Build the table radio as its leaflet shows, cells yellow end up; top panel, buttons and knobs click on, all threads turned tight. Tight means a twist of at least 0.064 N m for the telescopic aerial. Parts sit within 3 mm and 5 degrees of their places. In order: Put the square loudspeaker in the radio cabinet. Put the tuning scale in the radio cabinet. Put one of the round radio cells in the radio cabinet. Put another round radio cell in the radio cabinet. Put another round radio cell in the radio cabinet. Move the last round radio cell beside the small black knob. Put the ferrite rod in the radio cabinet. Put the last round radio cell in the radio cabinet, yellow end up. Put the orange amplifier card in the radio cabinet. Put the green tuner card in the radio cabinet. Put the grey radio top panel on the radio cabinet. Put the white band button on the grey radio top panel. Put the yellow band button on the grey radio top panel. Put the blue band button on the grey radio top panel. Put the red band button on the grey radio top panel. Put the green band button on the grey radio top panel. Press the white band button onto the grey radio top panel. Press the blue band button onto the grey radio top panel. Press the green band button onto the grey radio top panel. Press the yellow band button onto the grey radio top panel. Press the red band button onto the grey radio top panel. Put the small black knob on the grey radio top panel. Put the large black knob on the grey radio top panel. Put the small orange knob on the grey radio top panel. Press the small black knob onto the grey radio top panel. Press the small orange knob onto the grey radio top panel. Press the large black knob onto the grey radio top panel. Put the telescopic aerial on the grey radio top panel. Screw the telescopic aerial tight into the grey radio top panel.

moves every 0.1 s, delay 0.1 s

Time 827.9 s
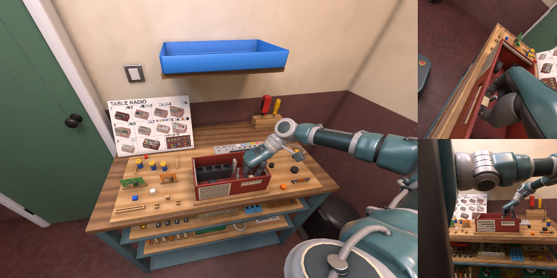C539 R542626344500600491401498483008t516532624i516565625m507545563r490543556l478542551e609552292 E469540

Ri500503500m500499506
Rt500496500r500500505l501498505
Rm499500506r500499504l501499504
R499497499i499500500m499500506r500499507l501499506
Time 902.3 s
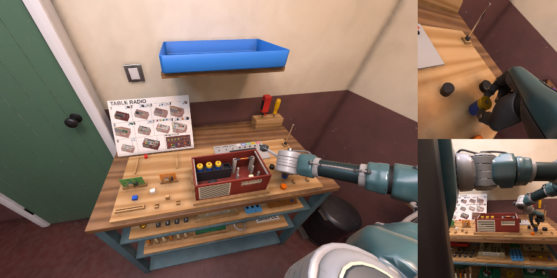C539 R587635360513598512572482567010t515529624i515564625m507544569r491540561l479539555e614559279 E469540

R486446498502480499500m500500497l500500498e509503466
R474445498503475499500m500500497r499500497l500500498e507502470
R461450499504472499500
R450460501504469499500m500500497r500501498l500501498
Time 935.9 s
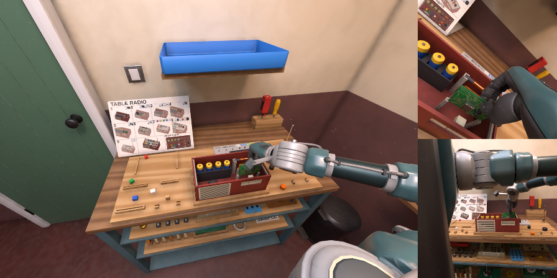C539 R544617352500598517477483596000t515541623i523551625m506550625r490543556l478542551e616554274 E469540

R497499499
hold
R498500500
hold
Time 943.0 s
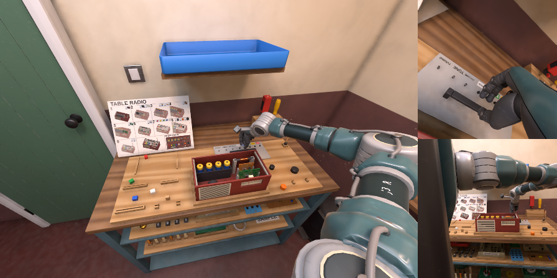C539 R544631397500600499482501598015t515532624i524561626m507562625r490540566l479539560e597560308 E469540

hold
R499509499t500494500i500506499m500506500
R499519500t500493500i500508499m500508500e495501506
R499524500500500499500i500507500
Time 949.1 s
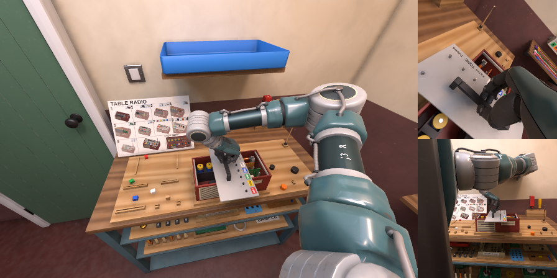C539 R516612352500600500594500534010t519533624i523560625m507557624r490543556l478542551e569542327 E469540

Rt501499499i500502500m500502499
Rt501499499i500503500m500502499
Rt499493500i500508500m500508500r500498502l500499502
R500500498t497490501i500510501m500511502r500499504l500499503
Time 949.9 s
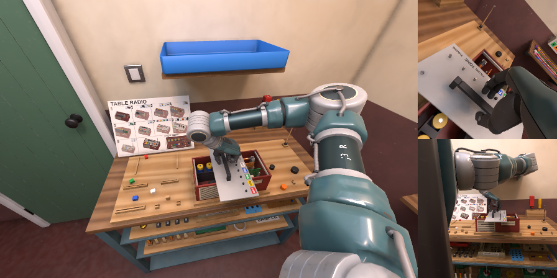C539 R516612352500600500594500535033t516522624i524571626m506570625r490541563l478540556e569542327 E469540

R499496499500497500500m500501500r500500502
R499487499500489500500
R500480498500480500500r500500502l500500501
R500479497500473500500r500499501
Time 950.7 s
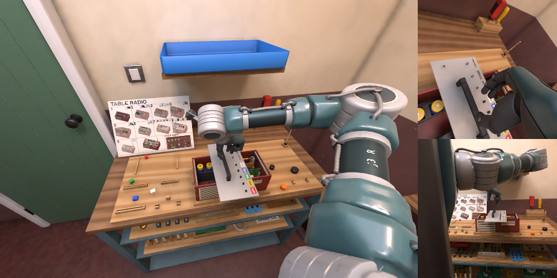C539 R516600352499600500558501582034t516522624i524571626m506571625r490540566l479539559e583541319 E469540

R500484498500467499500
R500485498501467500500
R499486499501466500500
R499486499501466500500
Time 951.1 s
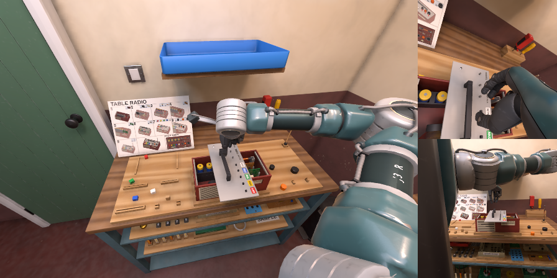C539 R516594352500600500513500599034t516522624i524571626m506571625r490540566l479539559e594546311 E469540

R500486498500467500500
R500486498500467500500
R500486498500467500500
R499486498501467500500
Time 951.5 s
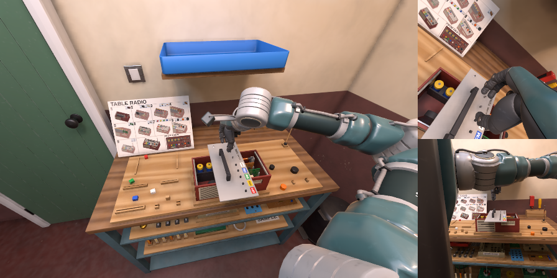C539 R516589352500600500467501594034t516522624i524571626m506571625r490540566l479539559e602552303 E469540

R498490497501467500500
R498499497501467500500
R498507497500466500500
R499512498500466500500
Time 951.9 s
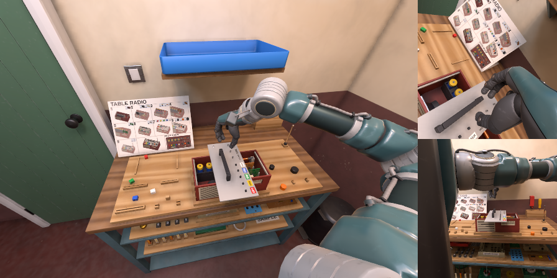C539 R515588352500600500427500568034t516522624i524571626m506571625r490540566l479539559e605555299 E469540

R500514498500467500500
R500515498501467500500
R499515498501467500500
R499516499501467500500
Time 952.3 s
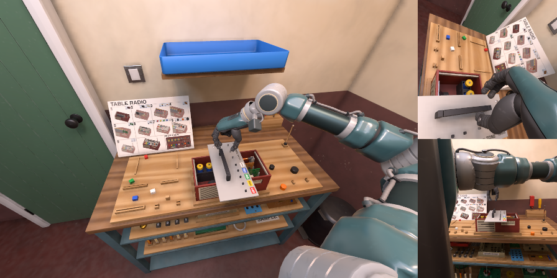C539 R515594351500600500404500528034t516522624i524571626m506571625r490540566l479539559e604555300 E469540

R499517499500467500500
R500519499500468500500
R500517498501474500500
R500511498501486500500e493493506
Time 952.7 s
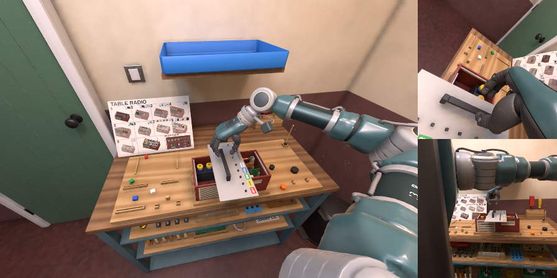C539 R515601351499600500401499485034t516522624i524571626m506571625r490540566l479539559e600553305 E469540

R499505498e497494502
hold
R500500498500500500500
hold
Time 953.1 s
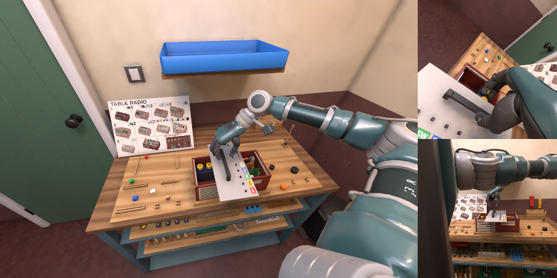C539 R515603351499600500402499481034t516522624i524571626m506571625r490540566l479539559e599551306 E469540

hold
R500509500500501499500t499499501i500498500
R501518501499502499500t500509499i499494499m500495499r500500499l500500499
R501521500499502499500t499501501i500499500m500498500r499500500l500500501
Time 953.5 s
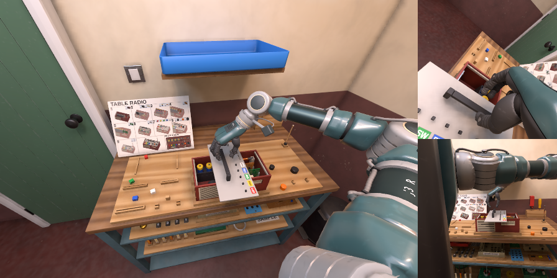C539 R515607352500600499402500482031t515523624i524569626m506570625r490540566l479539559e599552306 E469540

R500518499t500509498i499496499m500495499r500500499l500500499
R499513498t500498500i500502500m500501500r500500501l500500501
R499507498t500498500
hold
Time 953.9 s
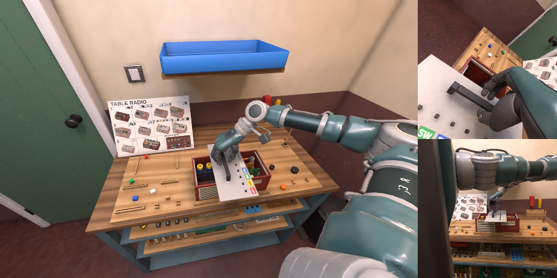C539 R515613352500600499401500483027t515526624i523568625m506569625r490540566l479539560e599552307 E469540

R500500499
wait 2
Rt500502500i500498500m500498500
Rt500508500i500492500m500492500
Rt500507500i500494500m500494500
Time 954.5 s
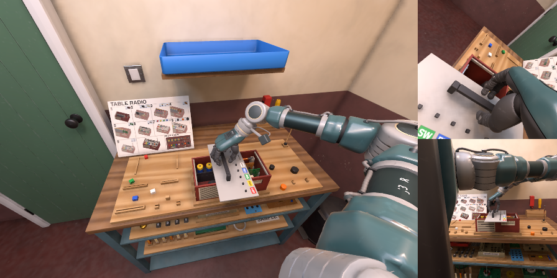C539 R515613352500600499401500483025t515527624i523566625m506567625r490540566l479539560e599552307 E469540

Rt501514496i499494498m500494498r500501498l500500499
Rt500500501i500498500m500499500r500500499
Rt500501501i501497501m500496501
Rt500503499i500499500m500498500
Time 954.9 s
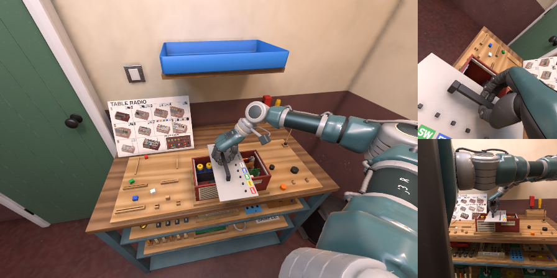C539 R515613352500600499401500483014t515533624i524562625m506562625r490540565l478539559e599552307 E469540

Rt503526488i498489495m499488494r500501498l500500498
Rt506542475i496480490m499481488r500500497l501500497
Rt507544470i496477488m499478486
R499496498t507544470i497474487m500476486r500500497l501501497
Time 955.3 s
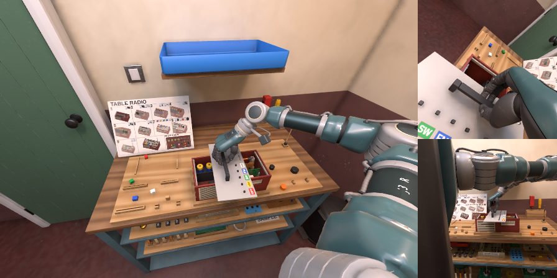C539 R515613352500600499401500483007t516538622i523561624m504559623r490540563l479539556e599552307 E469540

R499486498r500500497
R499476499500503500500i494475488l500501498
R501474500500514500500t507543471m500477487r500500497l500500498
R502477501500525500500t506542473i497476489l500500498
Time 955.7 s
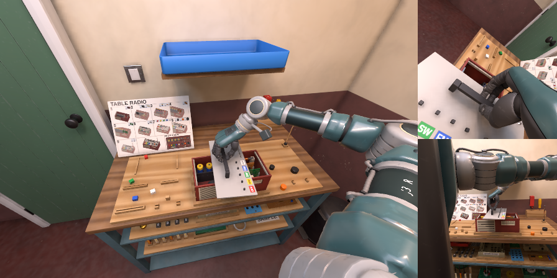C539 R515606352500600499400500490007t516538622i522560624m505559624r491540560l479540554e600553305 E469540

R505482503500531500500t506540475m500479488r500501497l500501498
R506487506500532500500t505539476i498476489m500480489
R506492508500533500500t504538477i499477489l500501499
R506495508500533500500t502537478i499477490m500482491r499501499l500501499
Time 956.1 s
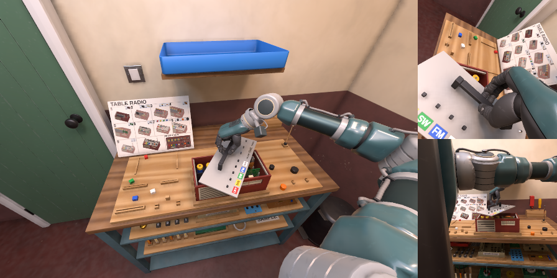C539 R518601355500600499406500535007t517537623i523560625m505558624r491541557l479541552e605556299 E469540

R507497508500533501500t502536479i497478490m500483491
R508499508500533501500t502535481i498479491r499501499
R507500508500533500500t503536480i501477490r500502499
R507501508500532500500t501539477i500474488m504484491
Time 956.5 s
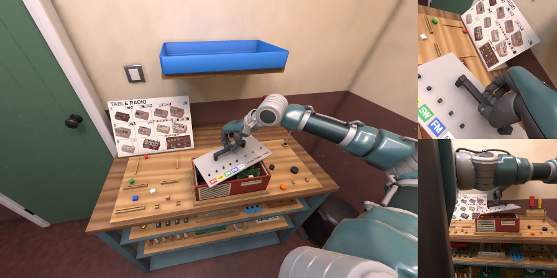C539 R521601359499600499433500574007t518536623i526559625m501556623r490542556l478542551e606558296 E469540

R507502509500532500500t500539477i494481491m504484491
R507505509500532500500t501536481i494489495m503486492
R505510507501528500500t501532485i497489496m500487494
R503513504501523500500t501528487i497491496m498488494
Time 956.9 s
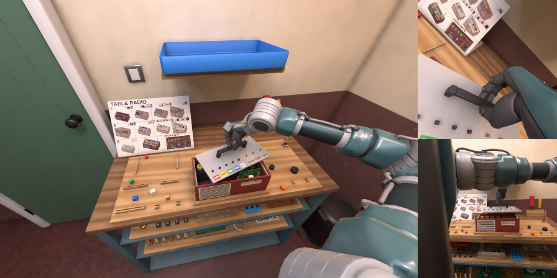C539 R524603364498600501470499595008t512536623i524557624m506560625r490543556l478542551e605556299 E469540

R501510500500513500500t503526489
R500505499500505500500t503524489i498491496
R500502498t504527488i498489496m499485493
Rt505532484i497487495m499483491
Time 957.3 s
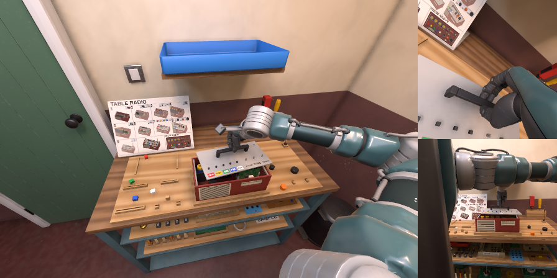C539 R524607364498600501482499598008t513536623i524558624m507560625r490543556l478542551e604556300 E469540

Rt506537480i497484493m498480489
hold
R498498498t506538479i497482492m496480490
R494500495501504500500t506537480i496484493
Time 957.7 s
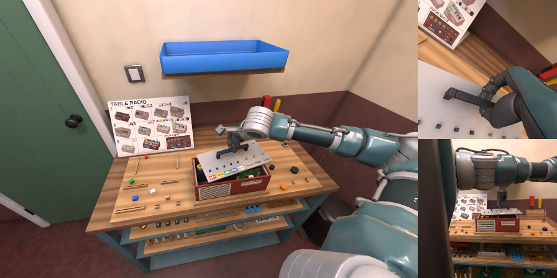C539 R524607364498600501482499598007t512536623i524556624m510560624r490543556l478542551e604556300 E469540

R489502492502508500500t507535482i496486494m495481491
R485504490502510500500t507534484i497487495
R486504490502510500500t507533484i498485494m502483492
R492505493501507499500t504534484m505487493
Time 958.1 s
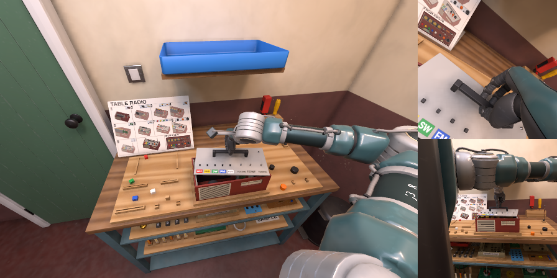C539 R519608361498600504494496600007t516535624i522559625m502555623r490543556l478542551e600554305 E469540

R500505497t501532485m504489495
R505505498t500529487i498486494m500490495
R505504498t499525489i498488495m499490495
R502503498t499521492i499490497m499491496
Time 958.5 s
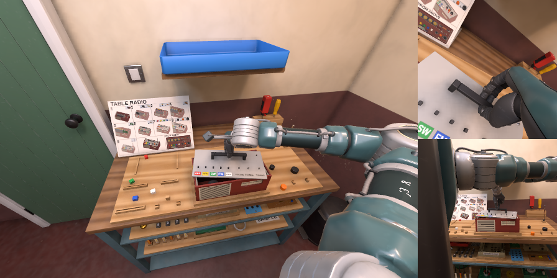C539 R520611360499600504497496600008t515535624i523559625m505558625r490543556l478542551e600554305 E469540

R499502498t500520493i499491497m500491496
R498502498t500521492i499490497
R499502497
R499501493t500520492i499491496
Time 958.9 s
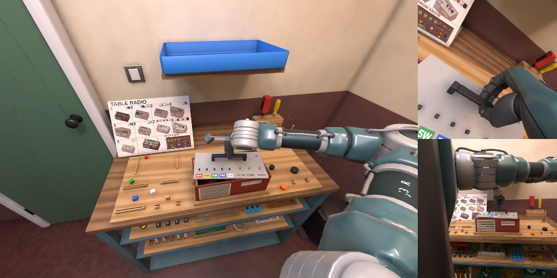C539 R520612360499600504497496600008t514535624i523559625m506559625r490543556l478542551e600554306 E469540

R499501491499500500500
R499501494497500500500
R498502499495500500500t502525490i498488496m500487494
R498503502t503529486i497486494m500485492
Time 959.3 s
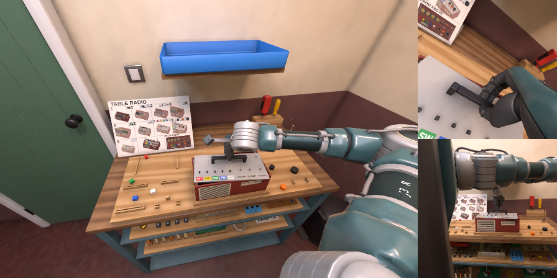C539 R520613359499600501497499600008t514536624i524559625m506559625r490543556l478542551e599554306 E469540

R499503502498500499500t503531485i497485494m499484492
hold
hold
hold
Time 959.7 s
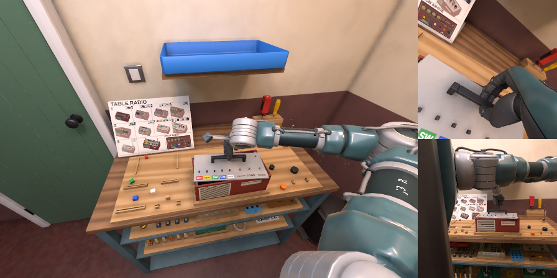C539 R520613360500600499497501600008t514536624i523558625m505559625r490543556l478542551e599554307 E469540

hold
R500499498t504529487i498487495m500486493
R500495498
R500492499t504527488
R499489499t503526489i498488496m500487494
R499488498t503525489m500488494
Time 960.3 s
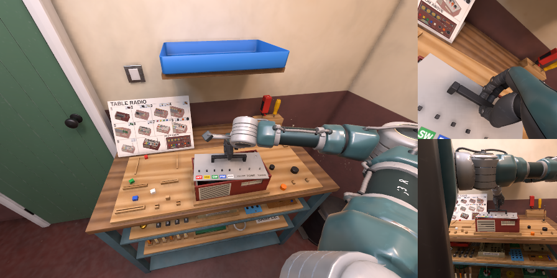C539 R520611359500600499497501600008t514535624i524558625m505559625r490543556l478542551e599554306 E469540

R499488498t502525490i498489496
R500489498t502523491m500489495
R501490500t502522491i498490496
R509493508503500501500t502521492i498491497m500490496
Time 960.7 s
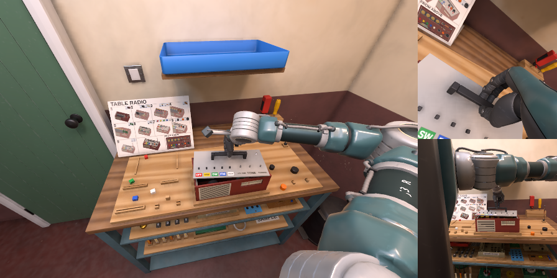C539 R520608359500600499497501600008t514535624i524558625m506559625r490543556l478542551e599553306 E469540

R516496515506500501500t502520493i498492497m500491496
R514499512t502520492m500490495
R506499504502500500500
hold
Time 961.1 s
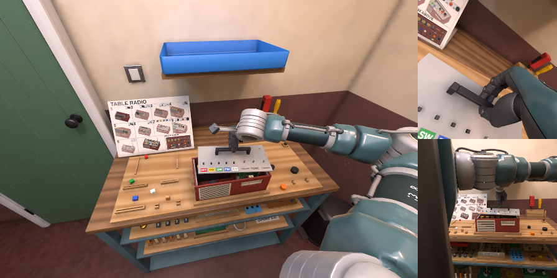C539 R524606364499600504497496600009t514535624i523558625m506559625r490543556l478542551e602555303 E469540

Rt502523491i499490496
Rt503525490i499489496m499489495
Rt503526489m499488494
R496500497500498500500
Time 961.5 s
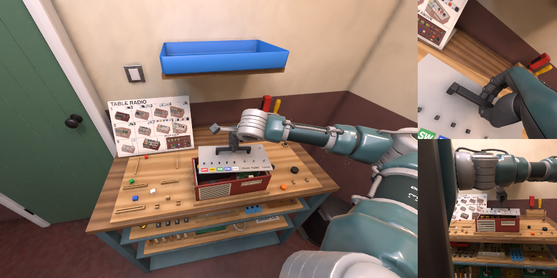C539 R525606364499600505497495600008t514535624i524558625m507559625r490543556l478542551e602555303 E469540

R490503493499495500500t503525490
R485506491499493499500
R483507490499492499500t503524490i498490496m499489495
R488507492499493500500
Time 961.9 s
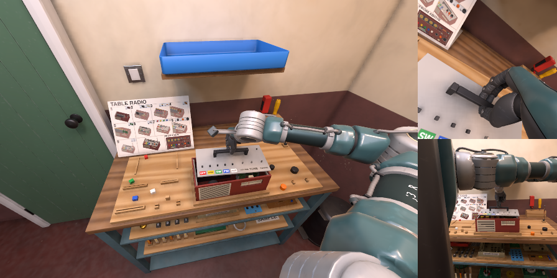C539 R520608362500600504490496599008t514535624i524558625m507559625r490543556l478542551e600554305 E469540

R497506495t503522491i498492496m499490495
R503505498i498492497m499490496
R504504498
R503503498t503526489i498489496m499488494
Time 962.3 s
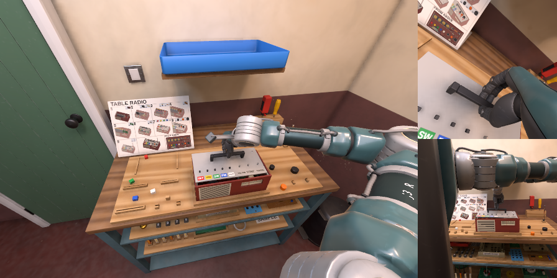C539 R519611361499600503485497599009t515535624i524559625m507559625r490543556l478542551e601555304 E469540

R501502497m499487494
R500501495
R500500492499500499500t503525490m499488494
R500500493498500499500
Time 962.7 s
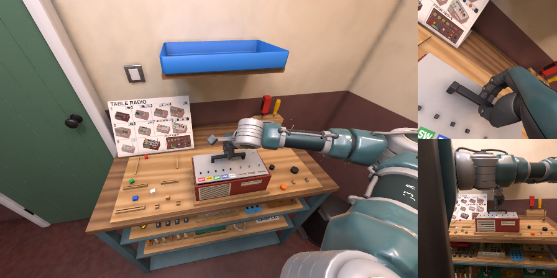C539 R520613360499600503485497599008t515535624i524559625m507559625r490543556l478542551e601555303 E469540

R498501497496500499500t503524490
R497502500495500500500t503523491i497489496
R498501501t503522491
R499500500499500500500i498490496m498488495
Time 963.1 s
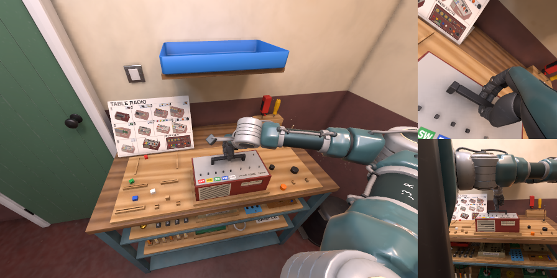C539 R520613359500600497485503599008t515535624i524559625m507559625r490543556l478542551e600555305 E469540

Rm498489495
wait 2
Rt505536481i496483493m499482490r500500501
Rt508548468i495475488m499475485
Rt509548466i495475487m499474484
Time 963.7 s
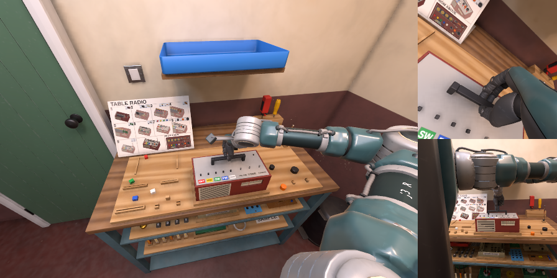C539 R520614359500600497485503599007t514536624i523558625m505559625r490543557l478542551e600555305 E469540

R499500499t510549466i496474487r500500499
R500502499m499474484
R499505499
R499508499
R499511499
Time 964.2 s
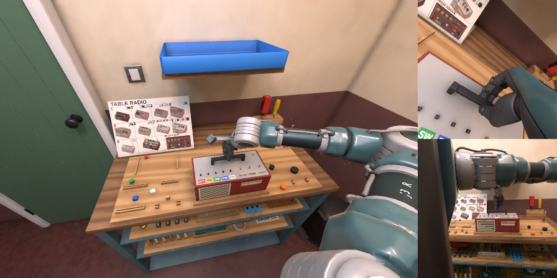C539 R519614360500600497485503599007t515536624i524558625m506558624r490543556l478542551e600555305 E469540

R500515499
R500518499498500499500
R500519499
hold
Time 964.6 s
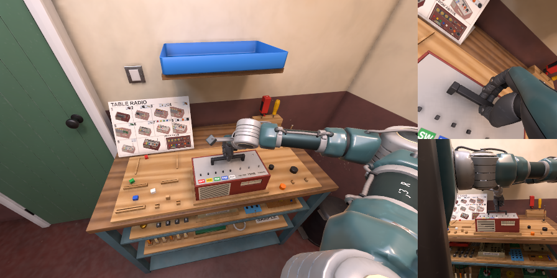C539 R519615361500600498485501599007t515536624i524557624m506558624r490543556l478542551e600555307 E469540

R500515499
R500508498
R500502498
R499499498
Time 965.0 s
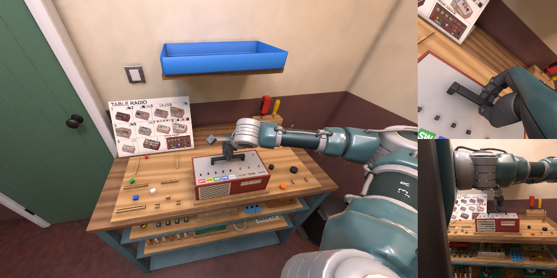C539 R519615361500600497485503599007t515535624i524557624m506557623r490543556l478542551e600555306 E469540

R499496498
R499495498
R499494498
hold
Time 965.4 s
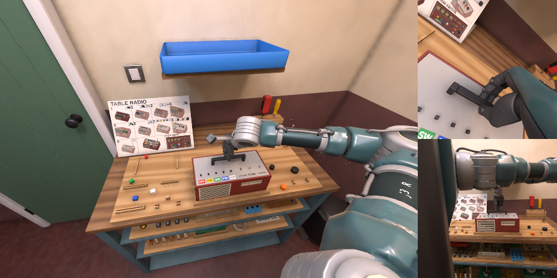C539 R520614359501600496485504599007t515535624i524557624m506557624r490543556l478542551e600555305 E469540

hold
R499495498t506541477i496481491m499481490
Rt501515495i499493498m499493497
Rt500499500i500501500m501500500
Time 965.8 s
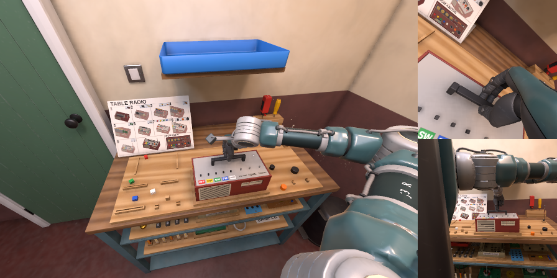C540 R520614359501600496485504599008t515535624i523557625m505558624r490543556l478542551e600555305 E469540

Rt501499500m501501500
Rt501499499i500502499m501501499
Rt500499499m500502499
Rt500494500i500505500m501505500r500499501l500499501
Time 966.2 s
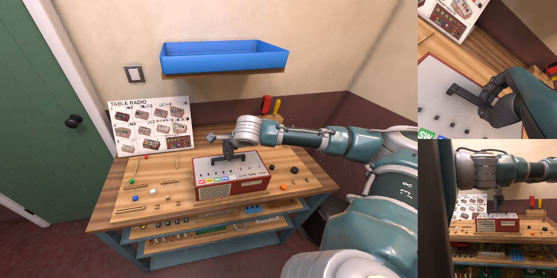C539 R519613359500600497485503599012t515533624i524560625m506560625r490543556l478542551e600555305 E469540

Rt500491500i500511500m500511500r500499502
Ri500509501m500508501r500498506l501498505
Ri500504501m500504501r500499504l501499504
R500499498t500499501r500499507
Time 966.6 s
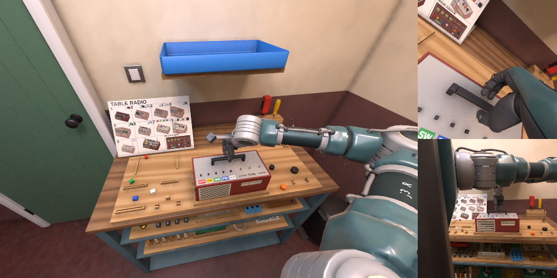C539 R520613360501600496485504599030t515524624i524570625m506570625r490541560l479540554e600555305 E469540

R499492499l501498503
R499485499r500499503l500499503
R499486499t500501500r500500502
R500492498
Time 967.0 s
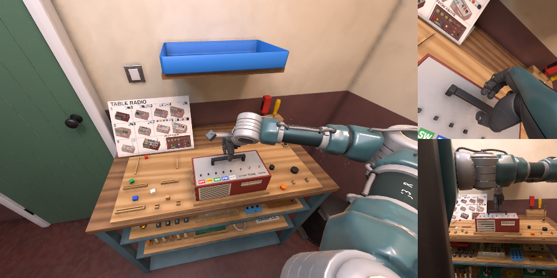C539 R519609360501600496485504599030t515524625i524569626m506569626r490540565l479538558e600554305 E469540

R500496498i500501500l500500501
Rl500500501
hold
hold
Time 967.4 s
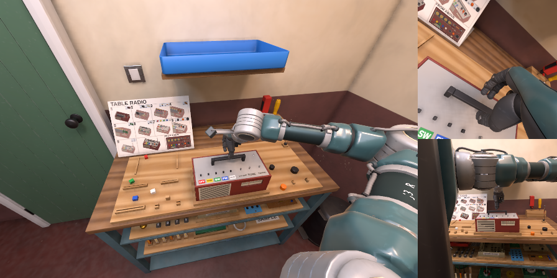C539 R520608359501600496485504599030t515525625i524570626m506569626r490541566l478539559e600554305 E469540

Rt500499500i500502500m500499499
Rt500491501i499510502m499491494
Rt500478502i496523502m499478477
Rt500469500i494530499m499477462
Rt500472497i492525496m501486462
Rm501497475
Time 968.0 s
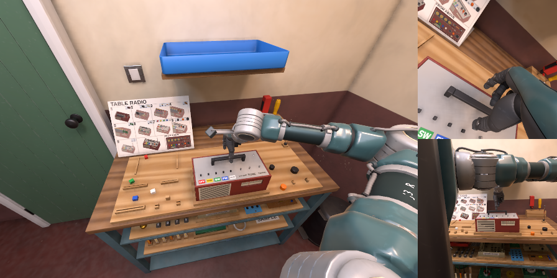C539 R520608359501600496485504599057t515499626i519597627m506545594r490541566l478539559e600554305 E469540

Rm500499490
Rm501499494
hold
Rm500500497
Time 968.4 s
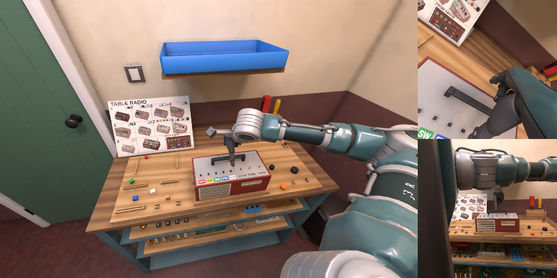C539 R520608359501600496485504599071t515488623i515604624m506544576r490541566l478539559e600554305 E469540

hold
hold
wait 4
R488501496t500506502i500498501e493495507
R474503493501498500500t500512501i500493501e485491516
